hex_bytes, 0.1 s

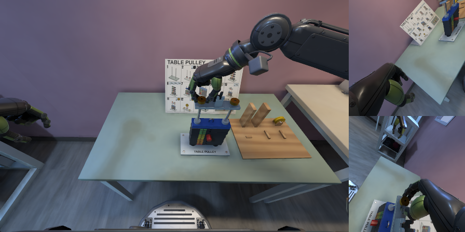R 92 283 326, 0 100 0, -96 0 29, 19, tips 15 30 124, 24 65 125, 6 62 125, -10 43 56, -22 42 51. L -395 308 213, 1 100 0, -43 1 -90, 23, tips 15 -20 125, 15 -74 125, 6 -43 74, -10 -40 66, -21 -39 60. Base. Head 0 49. Camera 584, 0 75 66, 100 0 0

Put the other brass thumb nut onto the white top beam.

7F98068027FB7FF930F587F77D18148078168057FF81880D8008008008008008007FF7FC801800800800C2C800800800800800800800800800800800800800800800800800800800800
